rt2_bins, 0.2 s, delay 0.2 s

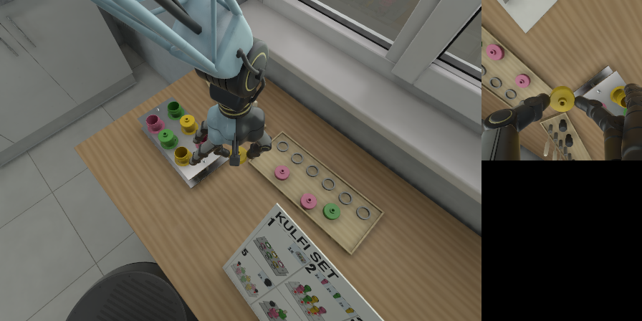R 671 -218 163, 1 -1 -100, -37 93 -1, 40, tips 0 -32 176, 30 108 170, 0 31 178, -30 107 170. Base. Camera 422 -352 689, 39 20 -90, 43 -90 -2

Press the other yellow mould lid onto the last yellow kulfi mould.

0 119 167 128 129 128 125 214 128 128 128 128 127 128 128 128 128 128 127 129 128 128 128
